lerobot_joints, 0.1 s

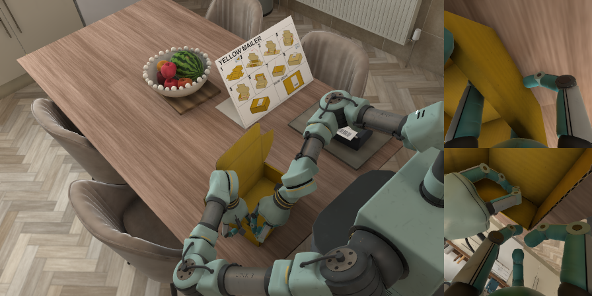R joints 75 6 -100 117 -160 83 92, 373 148 94, 26 45 -86, -96 0 -29, 10, tips 0 1 145, 17 10 108, -16 10 108. L joints 56 33 -72 98 -147 112 120, 449 151 11, -12 -6 -99, -12 99 -5, 4, tips 0 17 132, 9 -4 132, -1 -2 134. Torso joints 361. Base. Camera -47 526 1127, 54 -38 -75, -66 -75 -9
{"right_j1.pos": 74.5, "right_j2.pos": 5.6, "right_j3.pos": -100.3, "right_j4.pos": 117.3, "right_j5.pos": -159.6, "right_j6.pos": 82.5, "right_j7.pos": 91.7, "right_grip.pos": 7, "right_thumb_x.pos": 0.0, "right_thumb_y.pos": 1.4, "right_thumb_z.pos": 145.3, "right_index_x.pos": 16.7, "right_index_y.pos": 9.7, "right_index_z.pos": 108.4, "right_middle_x.pos": -16.2, "right_middle_y.pos": 9.5, "right_middle_z.pos": 107.9, "left_j1.pos": 56.0, "left_j2.pos": 33.3, "left_j3.pos": -72.1, "left_j4.pos": 98.2, "left_j5.pos": -147.0, "left_j6.pos": 112.0, "left_j7.pos": 120.5, "left_grip.pos": 3, "left_thumb_x.pos": 0.0, "left_thumb_y.pos": 17.2, "left_thumb_z.pos": 132.2, "left_index_x.pos": 9.2, "left_index_y.pos": -4.1, "left_index_z.pos": 132.0, "left_middle_x.pos": -1.4, "left_middle_y.pos": -2.4, "left_middle_z.pos": 134.4, "t1.pos": 360.9, "forward.pos": 0.0, "left.pos": 0.0, "turn_left.pos": 0.0}

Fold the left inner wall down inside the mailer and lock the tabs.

{"right_j1.pos": 72.7, "right_j2.pos": 5.8, "right_j3.pos": -101.5, "right_j4.pos": 115.8, "right_j5.pos": -160.5, "right_j6.pos": 81.6, "right_j7.pos": 91.4, "right_grip.pos": 7, "right_thumb_x.pos": 0.0, "right_thumb_y.pos": -0.2, "right_thumb_z.pos": 146.6, "right_index_x.pos": 16.8, "right_index_y.pos": 9.7, "right_index_z.pos": 108.3, "right_middle_x.pos": -16.3, "right_middle_y.pos": 9.6, "right_middle_z.pos": 107.8, "left_j1.pos": 56.1, "left_j2.pos": 33.3, "left_j3.pos": -72.0, "left_j4.pos": 98.1, "left_j5.pos": -146.8, "left_j6.pos": 112.1, "left_j7.pos": 120.2, "left_grip.pos": 4, "left_thumb_x.pos": 0.0, "left_thumb_y.pos": 3.5, "left_thumb_z.pos": 122.7, "left_index_x.pos": -7.7, "left_index_y.pos": 4.9, "left_index_z.pos": 115.9, "left_middle_x.pos": 18.3, "left_middle_y.pos": 10.6, "left_middle_z.pos": 112.8, "t1.pos": 360.5, "forward.pos": 0.0, "left.pos": 0.0, "turn_left.pos": 0.0}
